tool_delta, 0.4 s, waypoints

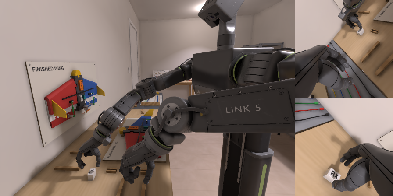R -228 365 476, 0 100 0, -100 0 -4, 43, tips 12 12 105, 20 67 106, 5 67 106, -8 34 56, -18 33 50. L -29 275 303, 0 100 0, 97 0 -25, 22, tips 13 -22 104, 20 -56 105, 6 -56 105, -8 -34 55, -18 -33 50. Base. Camera 426, -1 23 97, 100 3 0

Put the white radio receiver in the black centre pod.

R498500500500500500499t500500500i500500500m500500500r500500500l500500500 L501500500500500500501t500500500i500499500r500500500l500500500 B500500500
